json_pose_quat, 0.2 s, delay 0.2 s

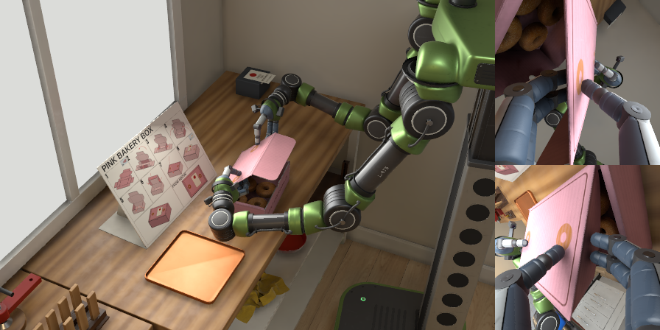R 569 -128 153, 11 70 -71, -38 -63 -68, 29, tips 0 -24 144, 12 23 146, -12 22 145. L 590 68 151, -13 -95 -27, 58 -29 76, 6, tips 0 12 144, 12 -12 146, -12 -10 144. Base. Camera 163 1589 1414, 20 -77 -61, -97 -26 0
{"right": {"position": [0.569, -0.128, 0.153], "rotation": [0.382, -0.902, 0.200, 0.025], "gripper": 0.029, "thumb": [0.000, -0.024, 0.144], "index": [0.012, 0.023, 0.146], "middle": [-0.012, 0.022, 0.145]}, "left": {"position": [0.590, 0.068, 0.151], "rotation": [0.556, 0.770, 0.209, -0.233], "gripper": 0.006, "thumb": [0.000, 0.012, 0.144], "index": [0.012, -0.012, 0.146], "middle": [-0.012, -0.010, 0.144]}, "base": [0.000, 0.000, 0.000]}

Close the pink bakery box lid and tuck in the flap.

{"right": {"position": [0.568, -0.152, 0.211], "rotation": [0.297, -0.942, 0.103, -0.117], "gripper": 0.057, "thumb": [0.000, -0.037, 0.145], "index": [0.012, 0.036, 0.146], "middle": [-0.012, 0.036, 0.146]}, "left": {"position": [0.587, 0.068, 0.146], "rotation": [0.561, 0.776, 0.194, -0.213], "gripper": 0.000, "thumb": [0.000, 0.004, 0.141], "index": [0.012, -0.006, 0.143], "middle": [-0.012, -0.006, 0.143]}}
